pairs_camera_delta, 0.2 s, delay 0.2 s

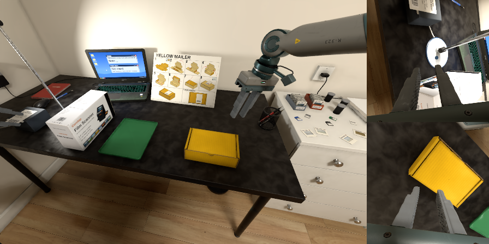R 214 -32 605, -20 72 66, -93 7 -36, 34. L -634 -12 586, -5 11 99, 14 -98 11, 30. Base. Head 12 40. Camera 560, 0 -76 -64

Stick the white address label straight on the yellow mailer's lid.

R: position x=+0 y=+0 z=+0 | L: position x=-144 y=+11 z=+42 rotation rx=+5.8 ry=-2.2 rz=+0.1 | base forward=+0 left=+0 turn_left=+0.0 | head pan=-0.1 tilt=+0.0
